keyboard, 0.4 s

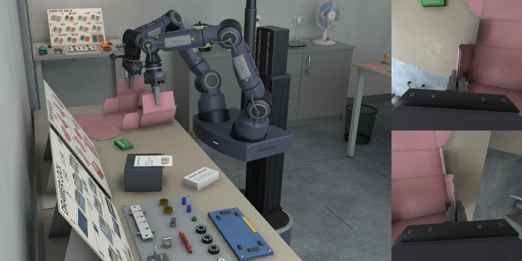R -288 544 1999, -11 98 19, -49 -22 84, 2. L -151 545 1762, 10 98 -18, -49 21 85, 2. Base. Camera 659, 0 35 93, 100 -1 0

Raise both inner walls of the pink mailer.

R> a22 f25 w38 k19 l11 x2 L> d23 f24 s38 i19 j11 x2
